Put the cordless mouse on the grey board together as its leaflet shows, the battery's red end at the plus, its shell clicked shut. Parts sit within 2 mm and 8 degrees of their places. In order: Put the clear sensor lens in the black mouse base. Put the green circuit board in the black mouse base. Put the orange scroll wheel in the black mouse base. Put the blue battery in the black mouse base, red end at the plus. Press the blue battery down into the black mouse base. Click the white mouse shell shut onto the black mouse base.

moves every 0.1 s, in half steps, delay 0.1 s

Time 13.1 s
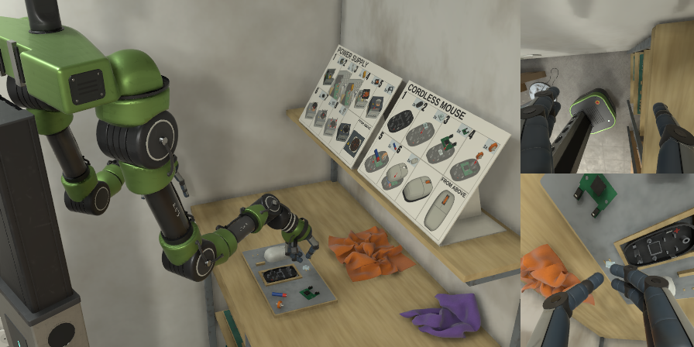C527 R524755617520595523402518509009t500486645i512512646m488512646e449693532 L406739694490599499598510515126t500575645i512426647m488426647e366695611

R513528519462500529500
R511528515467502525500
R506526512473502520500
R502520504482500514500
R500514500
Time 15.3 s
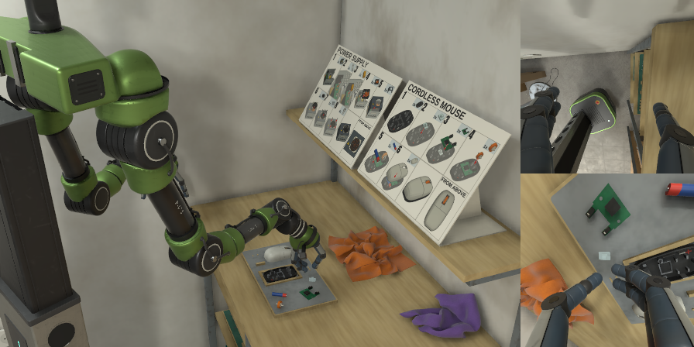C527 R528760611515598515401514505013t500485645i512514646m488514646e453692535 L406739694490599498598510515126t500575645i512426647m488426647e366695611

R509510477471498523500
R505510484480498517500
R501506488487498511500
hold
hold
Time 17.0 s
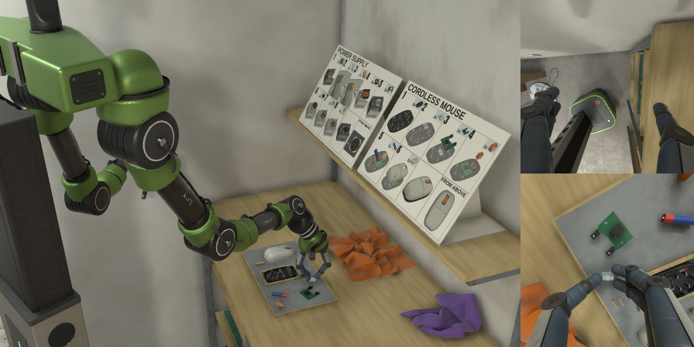C527 R530765606500600496400500504013t500484645i512514646m488514646e461686543 L407739694490599498598510515126t500575645i512426647m488426647e366695611

R500512497
R500508497
R500506497
hold
hold
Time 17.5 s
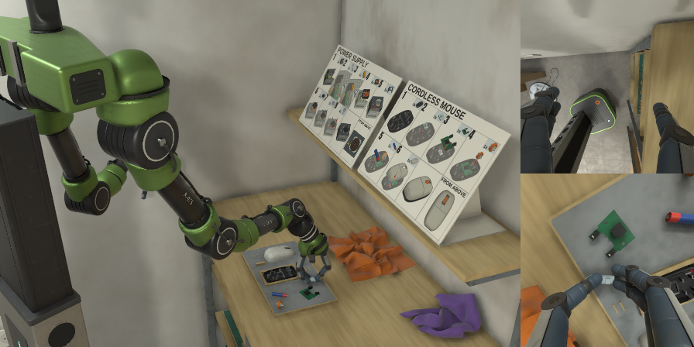C527 R530767606500600496400500504013t500484645i512514646m488514646e461686544 L406739694490599498598510515126t500575645i512426647m488426647e366695611

hold
Rt500505500i500495500m500495500
hold
hold
Rt500505500i500495500m500495500
R498498499t500505500i500495500m500495500
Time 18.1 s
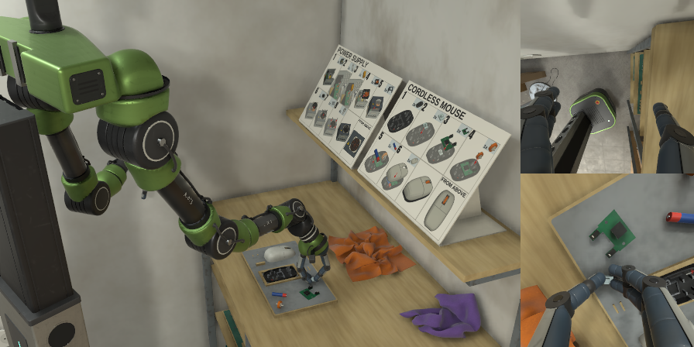C527 R530767606500600496400500504004t500489645i512510646m488510647e462686544 L406739694490599498598510515126t500575645i512426647m488426647e366695611

R498492499t500499500i500495500m500499500
R497484498503502500500t500503498i500499499m500497498
R494472498505506496500t500505498i500499499m500496498
R488464499513512489500t500505498
R477460501528526478500m500495498
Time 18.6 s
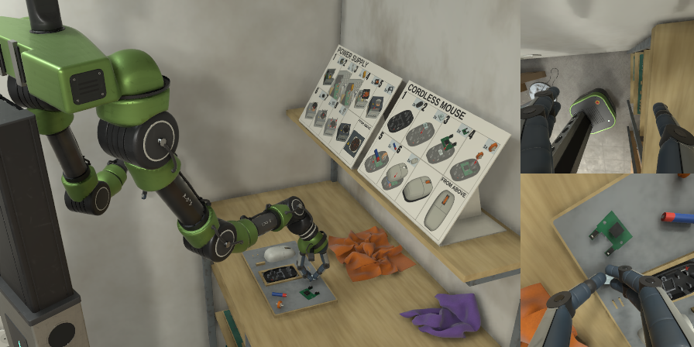C527 R530764607501600498400501506001t500490645i512506646m488511647e461687542 L407739694490599498598511515126t500575645i512426647m488426647e366695611

R463464503541538471500
R455470504552548469500
R448476507555556476500
R443484510553564489500
R439490512546570509500
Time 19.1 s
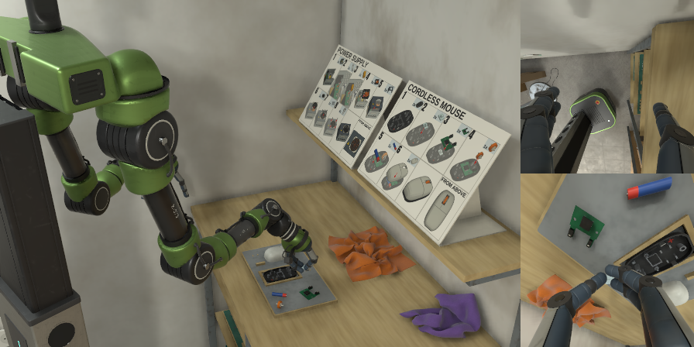C527 R522758608522594525408512538001t500491645i512505646m488511648e448694530 L406739694490599498598510515126t500575645i512426647m488426647e366695611

R441496516528572530500
R443500517509568551500
R449506519490562565500
R454510519476554569500
R464512516471542563500
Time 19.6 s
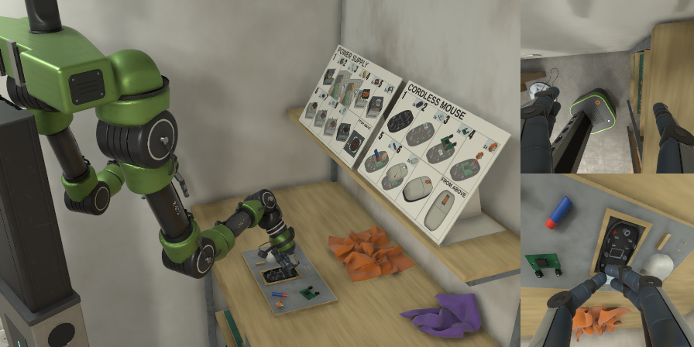C527 R510758612511596527439485578000t500491645i512505646m488511648e448693534 L406739694490599498598510515126t500575645i512426647m488426647e367695612

R473512510474532553500
R482514504480522537500
R487512501486512522500
hold
hold
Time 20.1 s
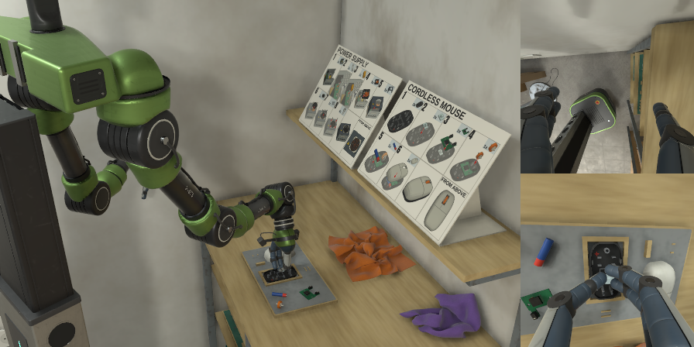C527 R505762614486598512460483590000t500491645i512505646m488511648e461683551 L407739694490599498598510515126t500575645i512426647m488426647e366695611

hold
hold
hold
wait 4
R500500497
R498504499496502495500
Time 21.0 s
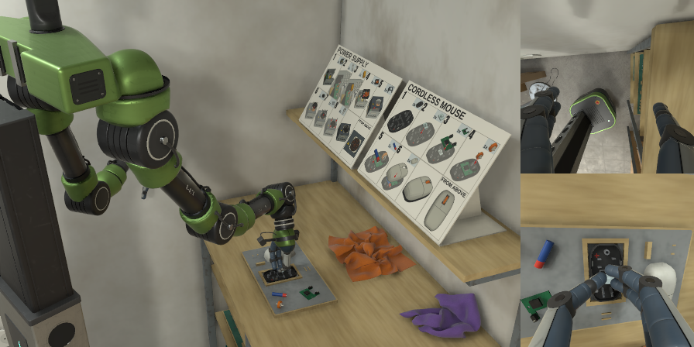C527 R504762614485598511461483590000t500491645i512505646m488511648e461682552 L406739694490599498598510515126t500575645i512426647m488426647e366695611

R499508502494504491500
R499510502494502491500
R498512499
R500514497
R500514497
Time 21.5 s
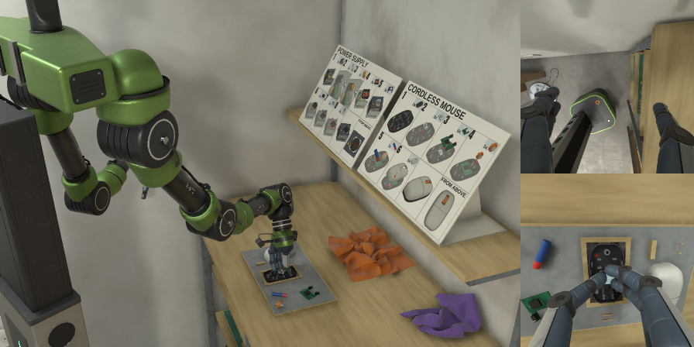C527 R504764614489599508461488591000t500491645i512505646m488511648e461680554 L406739694490599498598510515126t500575645i512426647m488426647e366695611

hold
R500504497
hold
hold
hold
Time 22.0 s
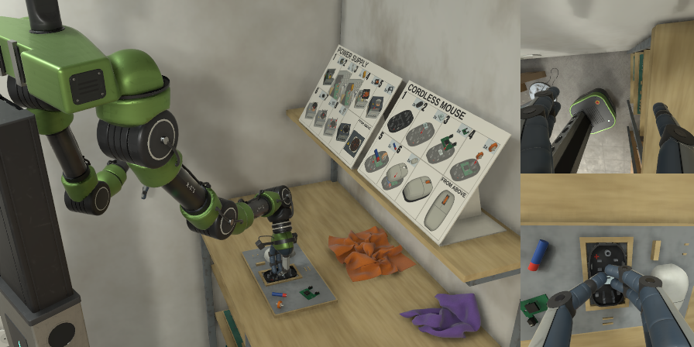C527 R504766614490599508461488591000t500491645i512505646m488511648e462680555 L406739694490599498598510515126t500575645i512426647m488426647e366695611

R498500496
hold
hold
hold
hold
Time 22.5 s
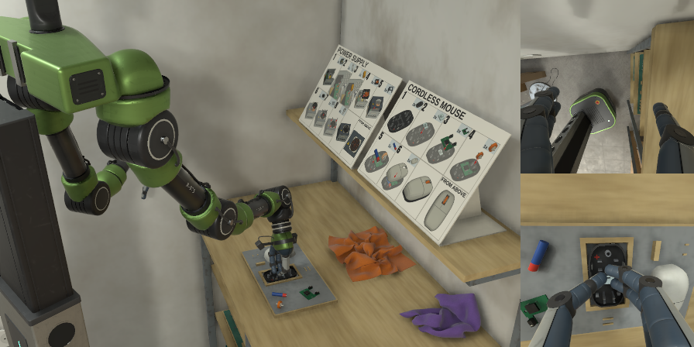C527 R504766614490599509461488591000t500491645i512505646m488511648e461680555 L406739694490599498598510515126t500575645i512426647m488426647e366695611

hold
hold
hold
R497498498
hold
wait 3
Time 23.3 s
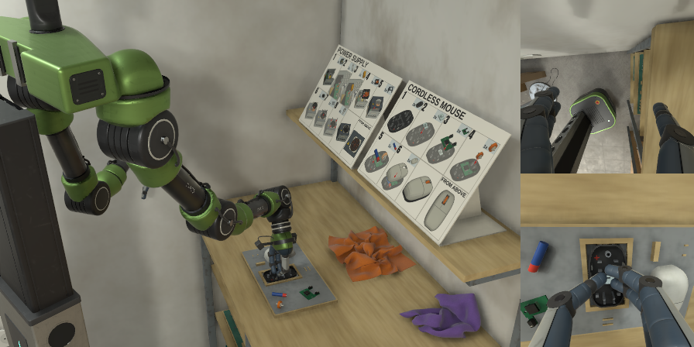C527 R504766614490599509461488591000t500491645i512505646m488511648e461680555 L406739694490599498598510515126t500575645i512426647m488426647e366695611

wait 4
Rt500503499m500495498
Rt500500499i500503500m500497498
Rt500497500i500506501m500500499
Rt500496500i500506501m500501499
hold
hold
R498494496
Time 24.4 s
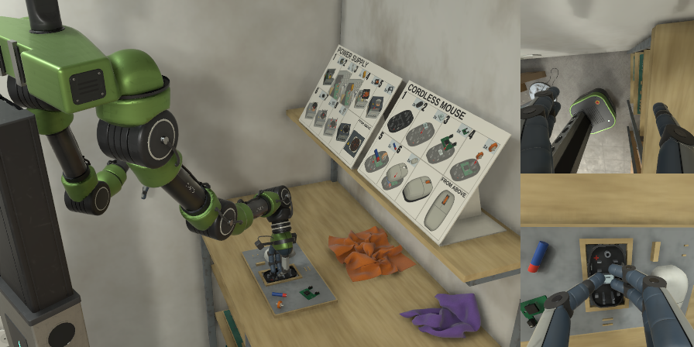C527 R504766614490599508461488591007t500487645i512511647m488512646e461680555 L406739694490599498598510515126t500575645i512426647m488426647e366695611

R498484496
R499478494501500498500
R503474492505500494500
R507478483513498482500
R514478471524494468500
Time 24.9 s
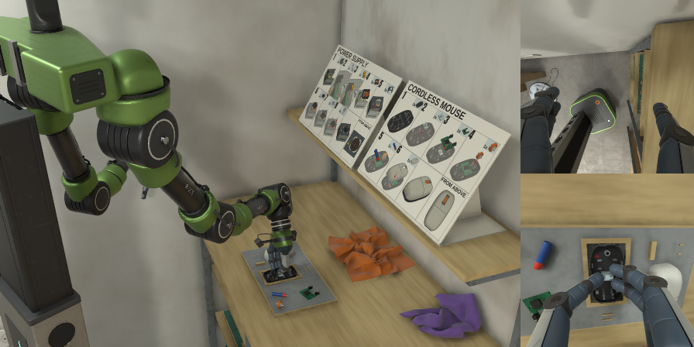C527 R504763614491599509461488591008t500487645i512512647m488512646e460682553 L406739694490599498598510515126t500575645i512426647m488426647e366695611

R523480455531490454500
R533482442534488443500
R541484434527484446500
R548490431512482459500
R553496435490480483500
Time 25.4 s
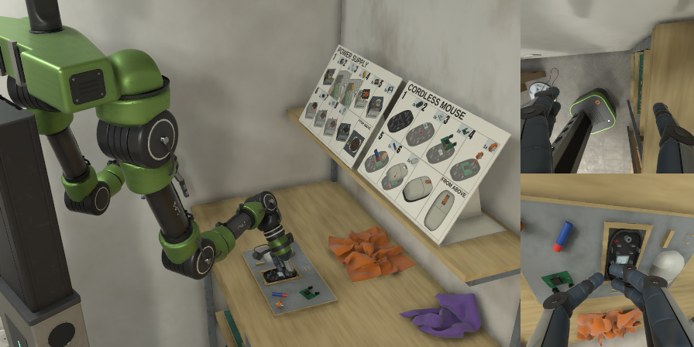C527 R510759606519594528450484585008t500487645i512512647m488512646e447694531 L406739694490599498598510515126t500575645i512426647m488426647e366695611

R555502439470480508500
R553508445457482525500
R547510453452484535500
R534512463458486534500
R521512475471490526500
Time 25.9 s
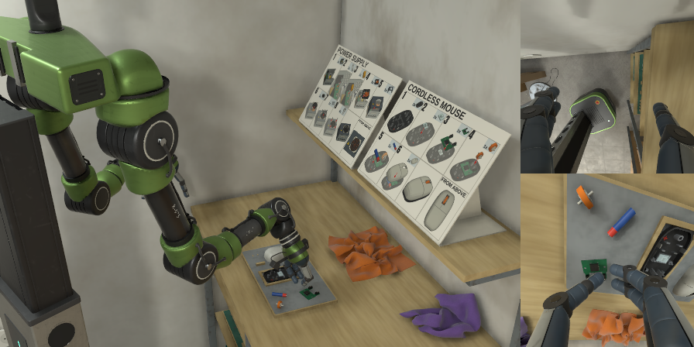C527 R521760593513598513439497579008t500487645i512512647m488512646e451693531 L407739694490599498598510515126t500575645i512426647m488426647e367695612

R509510484484496515500
R504506491492498507500
hold
R500500497
hold
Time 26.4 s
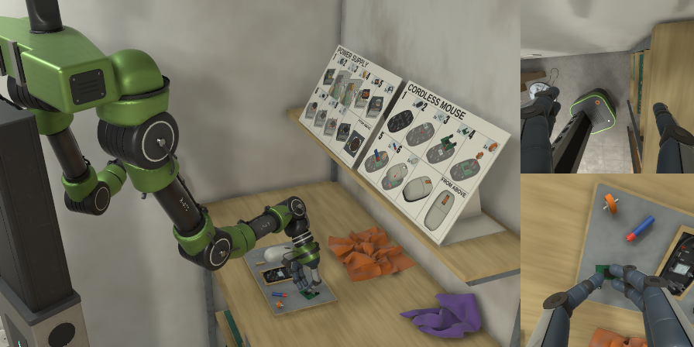C527 R524762590500600500436500576008t500487645i512512647m488512646e458689538 L406739694490599498598510515126t500575645i512426647m488426647e366695611

hold
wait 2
R498500499
R500506500
R500510503500502500500
R499512502
